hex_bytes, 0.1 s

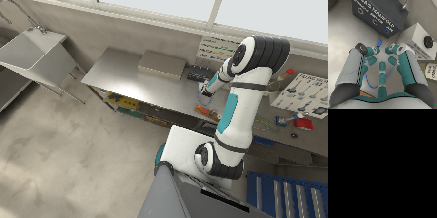R 347 782 563, 24 71 67, 83 22 -52, 32, tips 0 -24 147, 23 -7 146, 14 19 147, -14 20 146, -23 -7 147. Base. Camera 909, 0 92 40, 100 0 0

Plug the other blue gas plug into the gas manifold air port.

7C380F8BB800800800CBA800800800800800800800800800800800800800800800800800800
